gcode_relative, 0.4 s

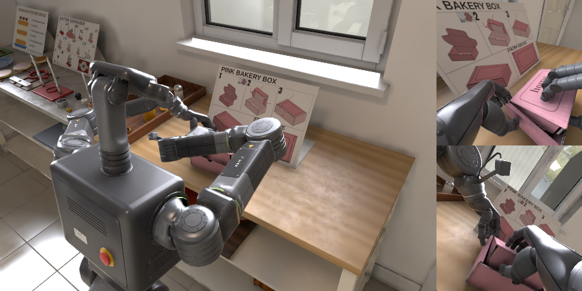R 476 122 94, 48 10 -87, 88 0 48, 40, tips 15 19 124, 22 73 125, 4 76 125, -13 74 121, -27 71 110. L 550 176 54, -25 -49 -84, -89 46 0, 38, tips 15 -20 124, 21 -73 125, 4 -73 125, -13 -74 122, -28 -76 109. Base. Camera -248 -557 826, 61 52 -60, 61 -79 -6

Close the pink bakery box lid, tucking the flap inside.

T1 G91 G1 X-10.8 Y-3.2 Z-3.8 A-0.2 B13.8 C1.8 S30.0
T1 M100 (thumb) -0.3 -1.2 -0.1
T1 M100 (middle) 0.1 0.3 -0.5
T2 G91 G1 X0.0 Y0.0 Z0.0 A0.0 B0.0 C0.0 S37.8
